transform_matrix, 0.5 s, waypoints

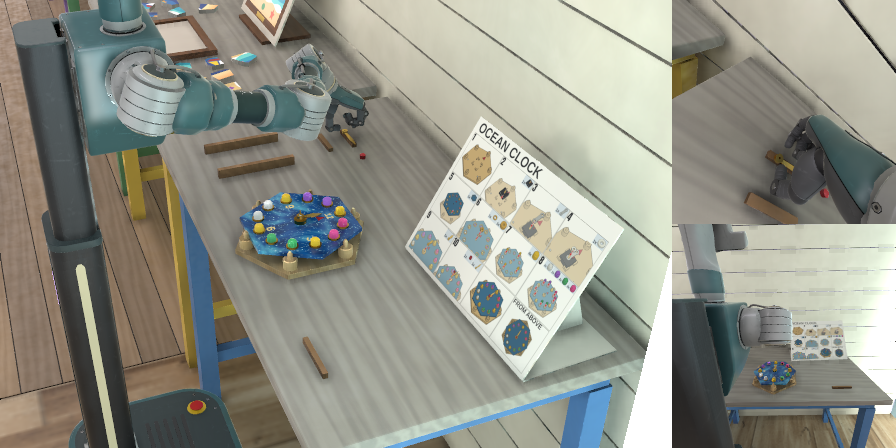R 584 249 16, 0 -2 -100, 100 2 0, 16, tips 17 25 106, 17 69 108, 6 44 74, -10 40 66, -22 40 59. Base. Camera -152 -1587 1049, 30 78 -55, 93 -36 0
matrix: -0.023 1.000 0.002 0.584 1.000 0.023 -0.019 0.249 -0.019 0.001 -1.000 0.016; gripper: 0.016; thumb: 0.017 0.025 0.106; index: 0.017 0.069 0.108; middle: 0.006 0.044 0.074; ring: -0.010 0.040 0.066; little: -0.022 0.040 0.059
base: 0.000 0.000 0.000

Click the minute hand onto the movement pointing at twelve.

matrix: -0.023 1.000 0.002 0.584 1.000 0.023 -0.018 0.249 -0.018 0.002 -1.000 0.008; gripper: 0.015; thumb: 0.017 0.026 0.107; index: 0.017 0.068 0.108; middle: 0.007 0.044 0.073; ring: -0.010 0.040 0.065; little: -0.021 0.040 0.059
